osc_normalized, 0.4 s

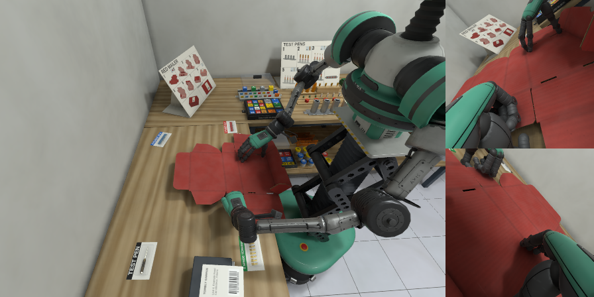R 398 -71 19, 22 1 -98, 91 37 21, 96, tips 15 -12 123, 21 105 124, 4 108 125, -13 106 121, -28 103 103. L 500 173 6, 3 -28 -96, -17 95 -28, 4, tips 16 -19 106, 20 -32 78, 6 -44 74, -10 -40 66, -21 -39 60. Base. Camera 565 583 713, -3 -72 -69, -100 5 -1

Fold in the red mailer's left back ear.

[0.008, 0.001, -0.017, 0.011, 0.102, 0.008, -1.00, 0.000, 0.000, 0.000, 0.000, 0.000, 0.000, 0.000, 0.000, 0.000, 0.000, 0.000, 0.000, 0.000, 0.000, 0.000, -0.005, -0.137, 0.055, 0.030, 0.002, -0.002, 0.92, 0.000, 0.000, 0.000, 0.000, 0.000, 0.000, 0.000, 0.000, 0.000, 0.000, 0.000, 0.000, 0.000, 0.000, 0.000, 0.000, 0.000, 0.000]
